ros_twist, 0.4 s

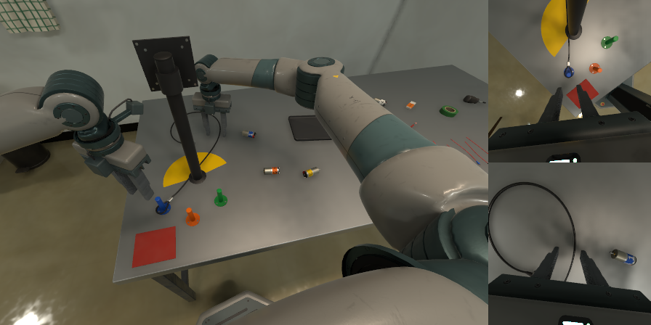R 751 -184 15, 0 0 -100, -52 -86 0, 55. L 483 92 141, 1 0 -100, -70 -72 0, 36. Base. Head -24 50. Camera 127 -31 582, 59 -26 -77, -40 -92 0

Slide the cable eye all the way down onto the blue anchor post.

right_twist: {linear: {x: 0.026, y: -0.046, z: 0.133}, angular: {x: 0.00, y: 0.00, z: 0.00}}
right_gripper: {position: 0.055}
left_twist: {linear: {x: -0.009, y: 0.009, z: 0.006}, angular: {x: 0.00, y: 0.00, z: 0.00}}
left_gripper: {position: 0.036}
cmd_vel: {linear: {x: 0.000, y: 0.000}, angular: {z: 0.000}}
head: {pan: 0.00, tilt: 0.00}
